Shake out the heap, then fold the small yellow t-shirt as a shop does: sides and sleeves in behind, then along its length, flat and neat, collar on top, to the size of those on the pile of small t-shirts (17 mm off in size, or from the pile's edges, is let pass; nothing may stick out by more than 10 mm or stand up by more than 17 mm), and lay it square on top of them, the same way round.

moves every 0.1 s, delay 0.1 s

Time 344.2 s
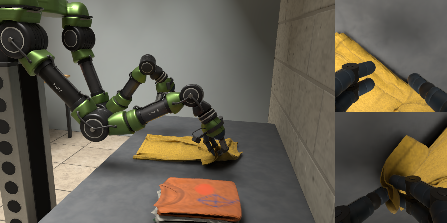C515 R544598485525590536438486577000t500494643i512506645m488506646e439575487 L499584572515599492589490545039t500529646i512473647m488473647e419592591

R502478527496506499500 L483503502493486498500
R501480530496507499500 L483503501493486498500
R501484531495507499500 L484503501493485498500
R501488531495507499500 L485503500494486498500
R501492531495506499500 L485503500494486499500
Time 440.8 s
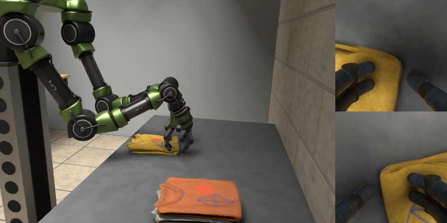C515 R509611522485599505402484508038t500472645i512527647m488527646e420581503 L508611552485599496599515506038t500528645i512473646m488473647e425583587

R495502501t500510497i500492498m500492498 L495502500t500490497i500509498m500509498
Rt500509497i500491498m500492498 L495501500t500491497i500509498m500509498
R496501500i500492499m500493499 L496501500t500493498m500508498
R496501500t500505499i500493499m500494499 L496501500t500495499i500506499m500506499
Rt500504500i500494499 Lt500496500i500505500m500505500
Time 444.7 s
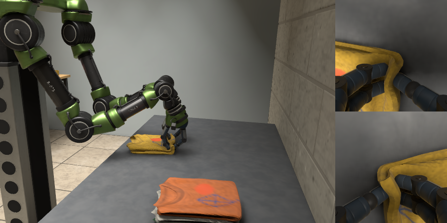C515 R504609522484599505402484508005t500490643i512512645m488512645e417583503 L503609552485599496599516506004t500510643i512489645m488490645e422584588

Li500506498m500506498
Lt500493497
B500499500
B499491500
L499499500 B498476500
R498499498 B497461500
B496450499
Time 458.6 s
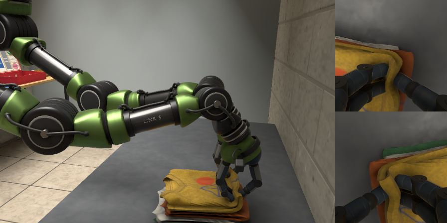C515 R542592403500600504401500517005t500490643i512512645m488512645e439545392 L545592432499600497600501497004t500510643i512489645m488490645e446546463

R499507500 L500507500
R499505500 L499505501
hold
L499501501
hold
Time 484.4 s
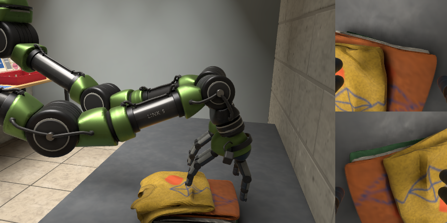C515 R530587404478597507404477517116t500432646i512566647m488565647e441547392 L532587434477597497597523497115t500566646i512434647m488434647e448549463

R491492501499500496500t500504500i500496500m500495500 L492492501500500496500t500496500i500504500m500504500
R491495500499500496500t500505500i500496500m500495500 L492494501500500496500t500496500i500505500m500504500
R492496500i500496500m500496500 L492496501t500496501i500503501m500503501
R493498500499500498500t500504500i500496500 L494497501500500497500t500498500i500503500m500503500
R494498500500500498500t500503500m500496500 L495498501t500497500i500502500m500503500
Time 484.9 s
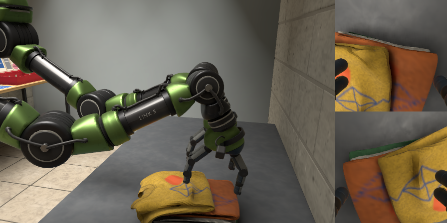C515 R527584405484598506403483517103t500439646i512560647m488559647e438553392 L530584434483598497598517497103t500561646i512440647m488440647e445554463

Rt500501500m500499500 Lt500493501i500506501m500506501
R497499500 Lt500499500i500501500m500501500
Lm500499500
Lt500503499i500498499
hold
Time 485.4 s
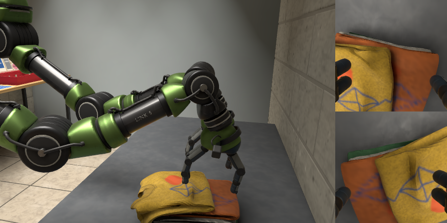C515 R526584405485599506403484517099t500441646i512558647m488557646e436555392 L529584434484599497599516497098t500558646i512443647m488443647e444555464

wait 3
R500499500 L499500500
hold
hold
L499499500
hold
hold
Rt500502500i500499500m500498500 L498499500500499500500t500498500i500502500m500501500
R498499500500499500500t500505501i500496501m500495501 L497499500t500494501i500505501m500503501
Rt500501500i500500499m500499500 L496499499500498500500t500499500i500501500m500500499
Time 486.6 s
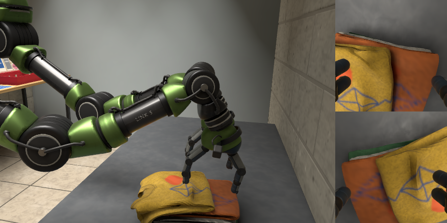C515 R527584405485599506403484517099t500442646i512558647m488557646e436555392 L529584434484599497599516497098t500558646i512443646m488443647e444555464

R498499499500498500500t500504500i500497500m500496500 L495499499500498500500t500496500i500504500m500503500
R499499498500498500500t500501500 L494500499500497500500t500498499m500501499
R499500498500497500500t500504500i500495500m500495500 L493500499500497500500t500496500i500505500m500504500
R499500498t500504500m500495500 L493500499500497500500t500495500i500505500m500505500
R499500498500497500500i500496500m500495500 L494500499500497500500t500495500i500505500m500505500
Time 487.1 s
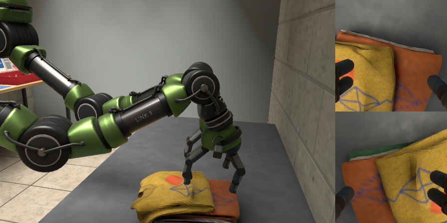C515 R526584404485599506402484515089t500446646i512554647m488551647e436555392 L528584434484599497599516500089t500553645i512448647m488446647e443557463

R498501498t500503500i500495500m500495500 L494500499500496500500t500495500i500505500m500505500
R498501498500497500500t500507500i500491500m500495500 L494500499500496500500t500495500i500505500m500505500
Rt500504500i500495500m500495500 L494500500500496500500t500495500i500505500m500505500
R499501499500497500500t500507500i500495500m500495500 L495501500500497500500t500495500i500505500m500505500
R499501499500497500500t500504500i500495500m500495500 L495502500500497500500t500495500i500505500m500505500
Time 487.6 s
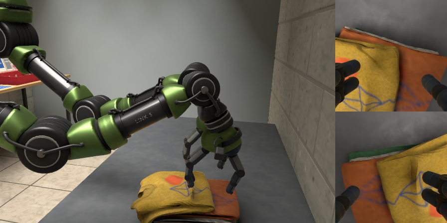C515 R526585403484599506402484511074t500453646i512545647m488544647e436555391 L526584433484599496599516505073t500545646i512456647m488454647e442558463

R499502499500497500500t500507500i500495500m500495500 L495502500500497500500t500495500i500505500m500505500
R499502499500497499500i500495500m500495500 L496502500500496500500t500495500i500505500m500505500
R499503499500497499500t500505500i500495500m500495500 L496502500500496500500t500495500i500505500m500505500
R499503500500497500500t500505500i500495500m500495500 L497502500500496500500t500495500i500505500m500505500
R498504500t500505500i500495500m500495500 L497503500500497500500t500495500i500505500m500505500
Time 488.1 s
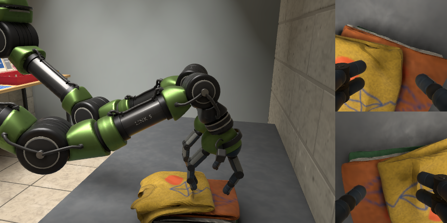C515 R526586403485599505402484507059t500461646i512539647m488537647e436556391 L525586433484599495598516509059t500538646i512463647m488461647e440559463

R498507500500498500500t500506500i500495500m500495500 L497506500t500495500i500505500m500505500
R498510500t500506500i500495500m500495500 L497510500t500495500i500505500m500505500
R498514500t500505500i500495500m500495500 L498514500t500496500i500505500m500505500
R498517500t500502499i500499500m500499500 L498517500t500497500m500505500
R498517500t500505498i500496499m500497499 L498517501t500497499m500502499
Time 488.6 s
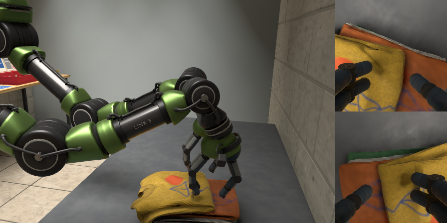C515 R526590403484599504401484505043t500470646i512531647m488529647e435557390 L524589433484599495598516512044t500530646i512470647m488469647e439561463

R498515500t500501500i500497500m500499500 L498516501t500493498i500505499m500504499
R498512500 L498512501t500499500i500501500m500502500
R498509501 L498509500t500502501
L498505500
hold
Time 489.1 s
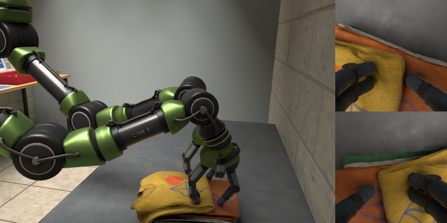C515 R526595403484599505401484505040t500471646i512528647m488528647e434559390 L524594433484599495598516512037t500527645i512473646m488472646e438563464

Li500499500
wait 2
Ri500499500 Li500498500
hold
Rt500501500i500498500m500499500 Lt500499499i500499500
R498500500t500503499m500498499 Lt500497499i500501500m500501500
R497500500t500507498i500495499m500496499 L498500500t500494498i500504499m500504499
R496500500t500510497i500493498m500493498 L496500500t500500501i500500501m500501500
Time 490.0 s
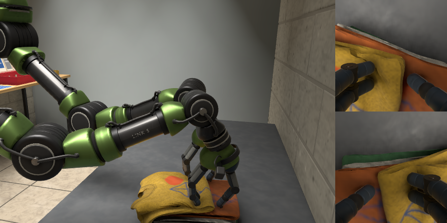C515 R526595403484599504401484505038t500472646i512527647m488527646e434559390 L524595433484599495598516512038t500528645i512472646m488473646e438563464

R496500500t500511497i500491498m500491498 Lt500497500i500503500m500503500
R496500500t500500502i500497501m500498501 L496500500t500498501i500502501m500503501
R496500500t500498502i500500501m500501501 L496500500t500496500i500504500m500504500
R496500500t500503500i500497500m500498500 L495500500t500496500i500504500m500504500
R495501500t500510497i500492498m500493499 L495500500i500504500m500504500
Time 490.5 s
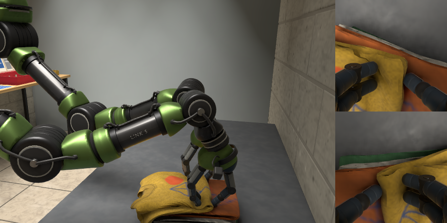C515 R525596403485599504401484505025t500480645i512521646m488521646e433560390 L523595433484599495598516512029t500523645i512477646m488477647e437564464

Rt500510496m500492498 Lt500496499m500503499
Rt500507498i500493499 Lt500492497i500506498m500506498
Rt500503500i500496500m500496500 Lt500489497i500507498m500508498
Rt500499501i500498500m500499501 Lt500493498m500506499
Rt500498501i500499500m500500501
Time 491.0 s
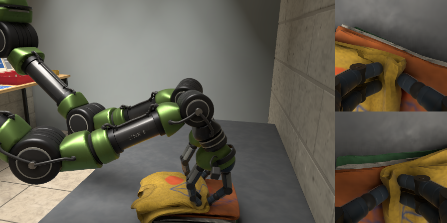C515 R524596403484599505401484505009t500489642i512516645m488515644e432561390 L521595433484599495598516512014t500514643i512483645m488484645e436565464

Rt500498502 Lt500500501i500502501
Rt500498502i500501501m500501501 Lt500502502i500499501m500499501
Rt500498501m500502501 Lt500503502
Rm500501501
Li500500501m500499501
Lt500501500i500499501
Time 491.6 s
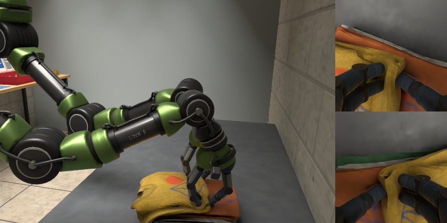C515 R524595403484599504401484505015t500484645i512517646m488516646e432561390 L522595433484599495598516512015t500516645i512484646m488485646e436565464

R498501500
R497500500t500499501 L497500499t500501500
R496500500 L496500499
R496500500t500504498i500497499m500497499 L495500499t500496499i500502500m500503499
R495500500t500509496i500494498m500493498 L495499499t500492497i500505498m500506498
R495500500t500511496i500493498m500492498 L495499499t500489496i500507498m500508497
R495499500 L495499500
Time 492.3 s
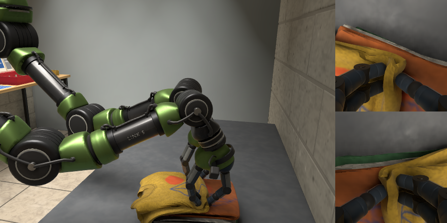C515 R523595403485599505401484505008t500488643i512514645m488513645e432562390 L521595433484599495598516512008t500512643i512487645m488488645e436565464

R495499500i500495499 L495499500i500505499
R495500500t500506498i500494499m500494498 L495499500m500505499
R495500500t500507498 L495499499
R495500500i500494498 Lt500494498i500505498
Rm500493498 Lm500505498
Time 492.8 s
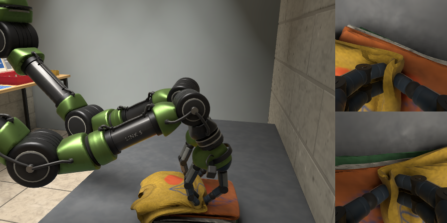C515 R521595403485599505401484505005t500490643i512512645m488512645e431563390 L519595433484599495598516512005t500510643i512488645m488489645e435566464

Rt500507497i500494498
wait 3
R498499500 L498498501
R497497501500501500500 L498496501
R495493501500502500500 L497493501500501500500
R493490502500503500500 L497490502500502500500
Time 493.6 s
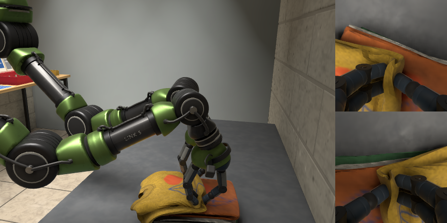C515 R521595403485599505401484505005t500490643i512512646m488512646e430563390 L519594433484599495598516512004t500510643i512488645m488489645e435567464

R492486502500504500500 L496487502500503499500
R492484502500504500500 L496484502500504499500
R493482502500504500500 L497483502500504500500
R493481502500503501500 L497482502500504501500i500505499
R493481502500503501500 L498481502500503501500
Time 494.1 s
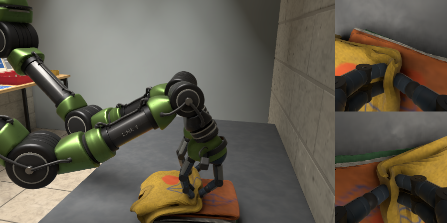C515 R518590404485599505402484509005t500490643i512512646m488512646e430564391 L518590433485599495598516508004t500510643i512488645m488489645e435566464

R493481501500503501500 L498481502500503501500
R494481501 L498481501500503501500m500506498
R495481501500503501500 L498481501500503501500t500493497i500505498
R497481501 L499481501
R499481501500503501500 L500481501500502501500
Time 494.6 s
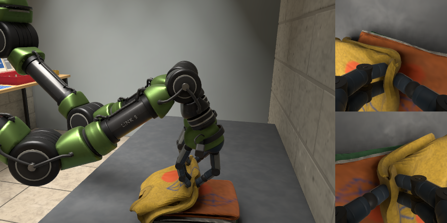C515 R516582405484599506402483514005t500490643i512512646m488512646e431562392 L517582434483598496598517503004t500510643i512489645m488490645e438563463

R500481501 L502481502500502500500
R501481501500502500500 L504481502500503500500
R501483501500502500500 L505482502
R502484501500502500500 L505484501500502500500
R501487501 L504487501
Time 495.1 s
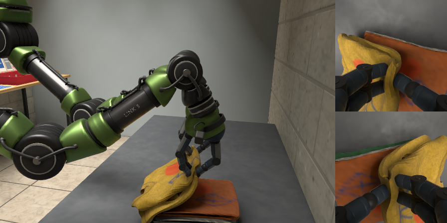C515 R517576405484598507403483516005t500490643i512512646m488512646e433559392 L519576435483598497598517501004t500510643i512489645m488490645e440560463

R501490501 L503490500500501500500
R500494500500501500500
R500496500
L500498500
hold
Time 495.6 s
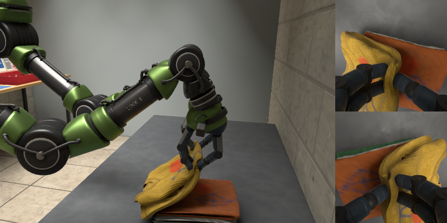C515 R517573405483598507403482518005t500490643i512512646m488512646e435557393 L520573435482598497598518499004t500510643i512489645m488490645e442557463

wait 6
R500499500 L500499500
R503500500 L503499500
R506500499499500499500 L506499500500501499500
R509500499 L509500500
R511501499499501498500 L511501499500501498500
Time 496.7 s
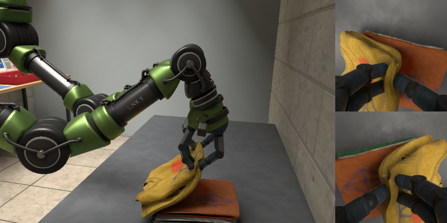C515 R518573405484598507403483518005t500490643i512512646m488512646e435556393 L521572435482598497598518499004t500510643i512489645m488490645e443557463

R512502499 L513502499500500498500
R512504499500501498500 L513505499500500497500
R511507499500500498500 L512507499
R511510499500500497500 L511510499500500497500
R510513499 L510512499
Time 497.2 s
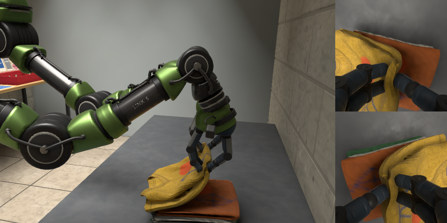C515 R523574405485599506403485519005t500490643i512512646m488512646e437553393 L526574434485599497599515499004t500510643i512489645m488490645e444554463

R510514499500500497500 L510513499500500497500
R510514499 L510514499500500497500
R509514499499500497500 L509514499500500497500
R509513499499500497500 L509514499500500497500
R509513499499500496500 L509513499500500497500
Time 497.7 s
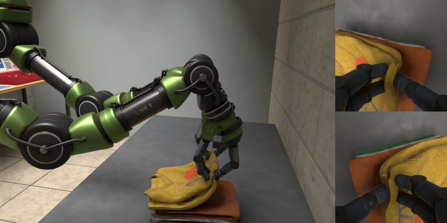C515 R528579404488599506403487519005t500490643i512512646m488512646e437553392 L531579434488599497599512499004t500510643i512489645m488490645e444554463

R508513499 L508513499500500496500
R508514499500500497500 L508514499
R507514499500500497500 L507514499500500496500
R506515499499500496500 L507514500
R505515499 L506515500500500496500
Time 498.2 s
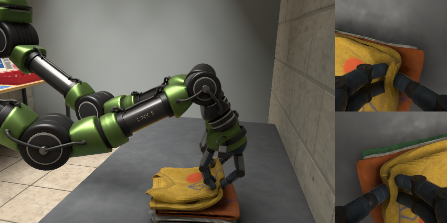C515 R532585404492600505402491519005t500490643i512512646m488512646e437554392 L535585433492600497600508499004t500510643i512489645m488490645e444555463

R505514500499500497500 L504514500
R504512500500500497500 L503513500499500497500
R503510500 L502510500
R501508500500500498500 L501508500500500498500
hold
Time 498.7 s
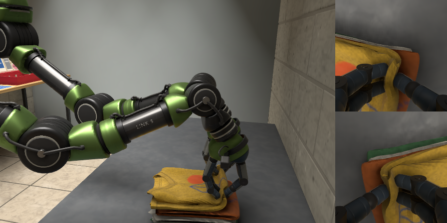C515 R534591404496600504402495519005t500490643i512512646m488512646e436556392 L537591433495600497600505499004t500510643i512489645m488490645e443557463

hold
R499500500
hold
L499499500
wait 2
R501500499500500499500 L501500499
R502501499 L502501499500500499500
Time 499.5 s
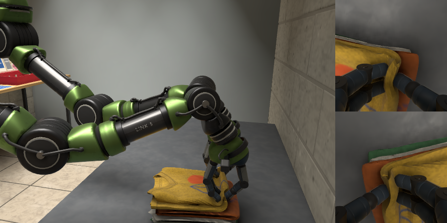C515 R534592404497600504402496519005t500490643i512512646m488512646e435556392 L537592433497600497600503499004t500510643i512489645m488490645e442557463

R503502498500500498500 L503502499500500498500
R502503498 L503503499
R501504499499500497500 L502505499500500498500
R500505499 L500505499500500498500
hold
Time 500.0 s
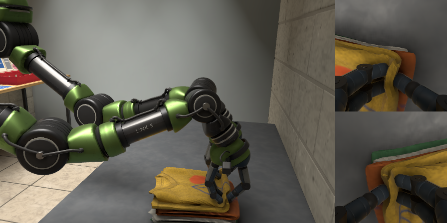C515 R536593403499600504402498519005t500490643i512512646m488512646e435556392 L539593433498600497600502499004t500510643i512489645m488490645e443557463

L499502500
L499501500500500499500
hold
L499500500
R499500500
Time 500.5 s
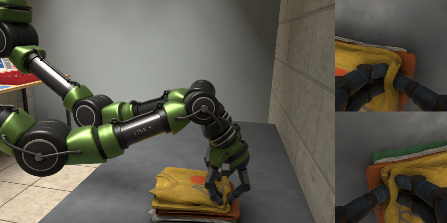C515 R536594403500600503402500519005t500490643i512512646m488511646e435557392 L539594432500600497600500499004t500510643i512489645m488490645e442558463

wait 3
R499500500t500506498m500494498 L499500500t500494498i500504499
Rt500505499i500496499m500496499 Lt500495499i500503499m500504499
R499501500t500504499
Rt500502499i500498499m500498499 Lt500498499i500501500m500502500
Rt500497500i500501500m500501500 L499500500t500503501i500498501m500498501
Rt500494502i500503501m500503501 Lt500506501i500496501m500496501
Rt500492501i500506501m500506500 Lt500508501i500493501m500493501
R500499499t500493501i500506501m500507501 L500500501t500507501i500493501m500492501
R501499499t500495500i500507501m500507500 L501499501i500492501m500492500
